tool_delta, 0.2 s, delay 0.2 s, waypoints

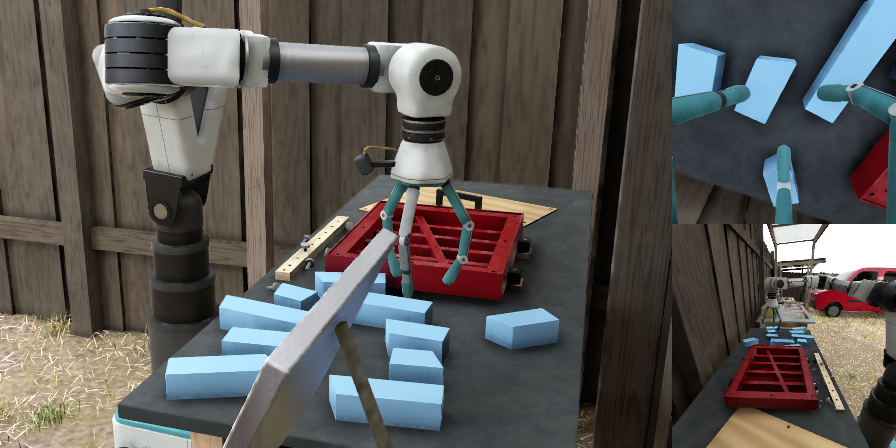R 119 416 1079, 0 100 1, 39 -1 92, 74, tips 0 -44 199, 38 22 200, -38 22 200. Base. Camera 521, 0 30 96, 100 0 0

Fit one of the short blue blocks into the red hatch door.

R495483511500499495499t500500500i499499500m501499500 B500501500
